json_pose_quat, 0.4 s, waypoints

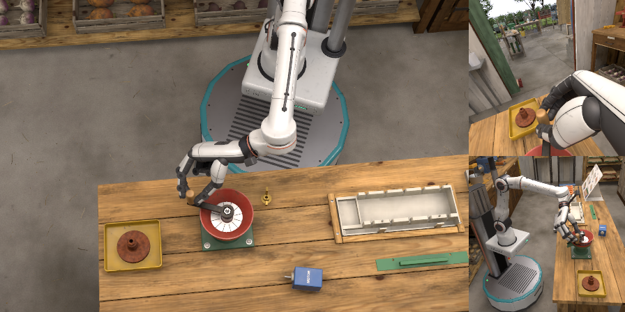R 722 -86 195, 69 -16 -70, -23 -97 0, 17, tips 22 48 176, 33 88 178, 9 86 177, -15 60 80, -31 59 72. Base. Camera 1255 158 1764, -39 -10 -91, -30 95 3
{"arm": {"position": [0.722, -0.086, 0.195], "rotation": [0.045, 0.917, -0.107, 0.382], "gripper": 0.017, "thumb": [0.022, 0.048, 0.176], "index": [0.033, 0.088, 0.178], "middle": [0.009, 0.086, 0.177], "ring": [-0.015, 0.060, 0.080], "little": [-0.031, 0.059, 0.072]}, "base": [0.000, 0.000, 0.000]}

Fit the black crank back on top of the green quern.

{"arm": {"position": [0.722, -0.086, 0.196], "rotation": [0.045, 0.917, -0.108, 0.382], "gripper": 0.022, "thumb": [0.022, 0.045, 0.177], "index": [0.033, 0.090, 0.178], "middle": [0.009, 0.089, 0.178], "ring": [-0.015, 0.061, 0.079], "little": [-0.030, 0.059, 0.073]}, "base": [0.000, 0.000, 0.001]}
